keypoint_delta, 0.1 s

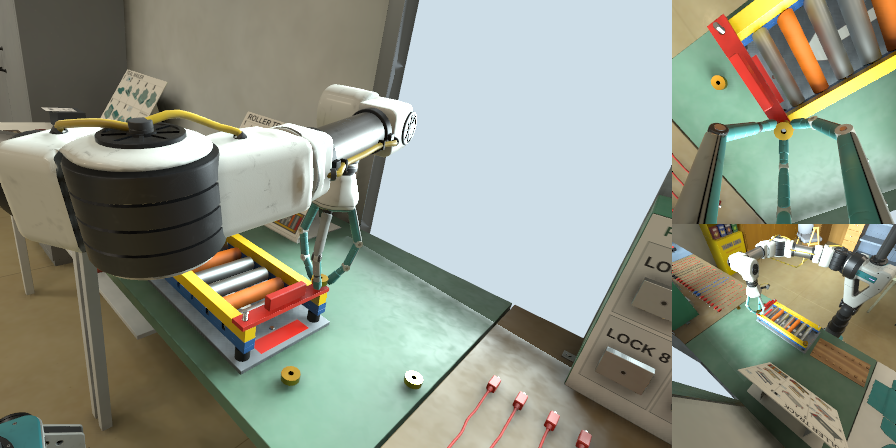R 28 357 592, 0 100 0, 23 0 97, 23, tips 0 -18 199, 16 8 199, -15 8 198. Base. Camera 453, 6 38 92, 99 -16 0

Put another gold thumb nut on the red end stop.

R500500500504499515497499486t500504499i495497499m504497499 B500500500
